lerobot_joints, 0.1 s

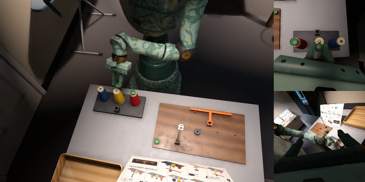R joints 60 47 -37 119 -92 74 -30, 401 -73 516, 7 91 -40, 96 -18 -23, 110. L joints 23 14 -49 108 35 -120 -76, 438 108 157, 52 17 -84, 27 -96 -3, 25. Torso joints 463. Base. Camera 719 589 1020, -31 -38 -87, -64 76 -10
{"right_j1.pos": 59.9, "right_j2.pos": 46.5, "right_j3.pos": -37.0, "right_j4.pos": 119.1, "right_j5.pos": -91.9, "right_j6.pos": 73.9, "right_j7.pos": -29.8, "right_grip.pos": 100, "left_j1.pos": 22.7, "left_j2.pos": 14.2, "left_j3.pos": -49.5, "left_j4.pos": 108.0, "left_j5.pos": 35.2, "left_j6.pos": -120.3, "left_j7.pos": -76.0, "left_grip.pos": 23, "t1.pos": 463.0, "forward.pos": 0.0, "left.pos": 0.0, "turn_left.pos": 0.0}

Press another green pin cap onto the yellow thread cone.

{"right_j1.pos": 59.9, "right_j2.pos": 46.5, "right_j3.pos": -37.1, "right_j4.pos": 119.1, "right_j5.pos": -91.9, "right_j6.pos": 73.9, "right_j7.pos": -29.8, "right_grip.pos": 100, "left_j1.pos": 24.3, "left_j2.pos": 14.4, "left_j3.pos": -49.1, "left_j4.pos": 106.3, "left_j5.pos": 35.8, "left_j6.pos": -118.8, "left_j7.pos": -77.0, "left_grip.pos": 0, "t1.pos": 463.0, "forward.pos": 0.0, "left.pos": 0.0, "turn_left.pos": 0.0}
